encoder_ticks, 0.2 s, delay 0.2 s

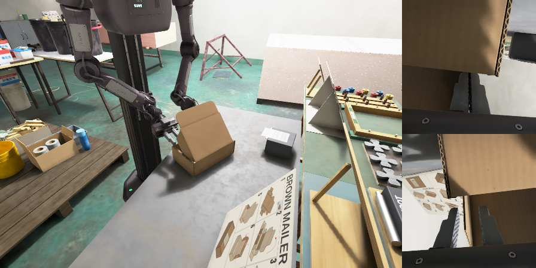R joints -9 8 -64 62 70 7 38, 384 -91 101, 97 -10 -20, 11 99 4, 25. L joints -5 15 -62 64 60 8 40, 429 110 96, 98 -2 -20, 1 100 -5, 2. Torso joints 939. Base. Camera 951 -504 605, -59 58 -56, 70 71 0
1945,2142,1322,2750,2844,2124,2479,25,1992,2216,1338,2773,2729,2133,2506,2,939,0,0,2048

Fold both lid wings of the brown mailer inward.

1896,2321,1231,3098,2783,2022,2237,48,1994,2212,1339,2767,2731,2134,2504,0,939,0,0,2048
